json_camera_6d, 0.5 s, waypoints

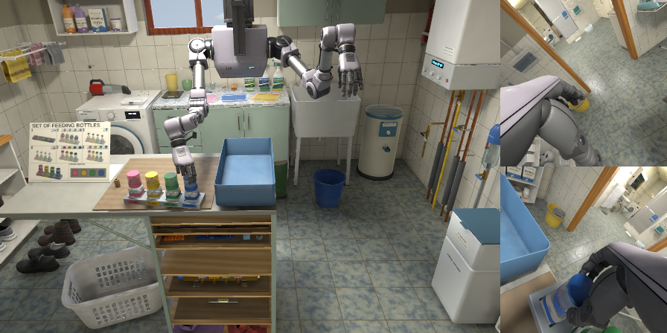R -255 47 1458, 3 89 46, 41 41 -81, 51, tips 16 12 124, 23 78 125, 5 78 125, -12 43 56, -28 40 51. L 370 -308 1373, 3 88 47, 1 -47 88, 96, tips 15 12 123, 26 -105 124, 5 -106 125, -16 -106 122, -40 -102 103. Base. Camera 851, -3 -88 -47
{"right": {"position": [-0.255, 0.047, 1.458], "rotation": [0.909, -0.219, 0.354, 0.415, 0.408, -0.814], "gripper": 0.051, "thumb": [0.016, 0.012, 0.124], "index": [0.023, 0.078, 0.125], "middle": [0.005, 0.078, 0.125], "ring": [-0.012, 0.043, 0.056], "little": [-0.028, 0.040, 0.051]}, "left": {"position": [0.370, -0.308, 1.373], "rotation": [-1.000, 0.022, 0.022, 0.009, -0.467, 0.884], "gripper": 0.096, "thumb": [0.015, 0.012, 0.123], "index": [0.026, -0.105, 0.124], "middle": [0.005, -0.106, 0.125], "ring": [-0.016, -0.106, 0.122], "little": [-0.040, -0.102, 0.103]}, "base": [0.000, 0.000, 0.000]}

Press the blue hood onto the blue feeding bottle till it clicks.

{"right": {"position": [-0.255, 0.023, 1.451], "rotation": [0.922, -0.206, 0.329, 0.387, 0.413, -0.825], "gripper": 0.070, "thumb": [0.015, 0.003, 0.124], "index": [0.025, 0.090, 0.126], "middle": [0.005, 0.092, 0.125], "ring": [-0.012, 0.041, 0.065], "little": [-0.027, 0.038, 0.059]}, "left": {"position": [0.370, -0.308, 1.373], "rotation": [-1.000, 0.023, 0.022, 0.009, -0.466, 0.885], "gripper": 0.096, "thumb": [0.015, 0.012, 0.123], "index": [0.026, -0.105, 0.124], "middle": [0.005, -0.106, 0.125], "ring": [-0.016, -0.106, 0.122], "little": [-0.040, -0.102, 0.103]}, "base": [0.000, 0.000, 0.000]}
